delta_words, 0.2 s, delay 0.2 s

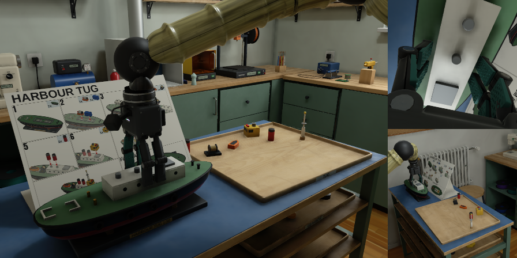R -108 295 617, 0 100 0, -59 0 81, 69. Camera 407, 0 31 95, 100 1 0

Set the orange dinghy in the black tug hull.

R right 7 up 35 away 11 ccw 1
